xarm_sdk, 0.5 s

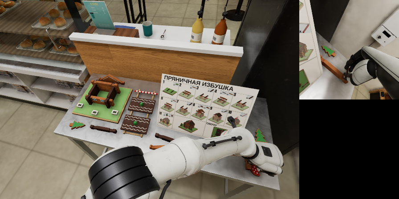R 309 -678 56, 0 -9 -100, -11 -99 9, 13, tips 22 49 177, 34 83 178, 9 84 178, -14 57 94, -31 56 84. Base. Camera 95 -279 837, 60 5 -80, -3 -100 -9
arm.set_servo_cartesian([308.8, -678.1, 56.2, 174.7, -0.6, -6.6])
arm.set_gripper_position(80)
arm.move_thumb(21.6, 49.4, 176.8)
arm.move_index(33.9, 83.0, 177.5)
arm.move_middle(8.9, 84.1, 177.9)
arm.move_ring(-14.1, 56.7, 93.7)
arm.move_little(-30.6, 55.6, 84.2)
base.move(0.0, 0.0, 0.0)

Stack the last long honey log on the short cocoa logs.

arm.set_servo_cartesian([332.7, -678.1, 56.0, 177.0, -0.4, -10.3])
arm.set_gripper_position(163)
arm.move_thumb(21.6, 42.4, 176.8)
arm.move_index(33.9, 90.0, 178.5)
arm.move_middle(8.9, 90.1, 177.9)
arm.move_ring(-14.2, 57.6, 92.9)
arm.move_little(-30.3, 55.6, 84.3)
base.move(0.1, 0.1, 0.0)
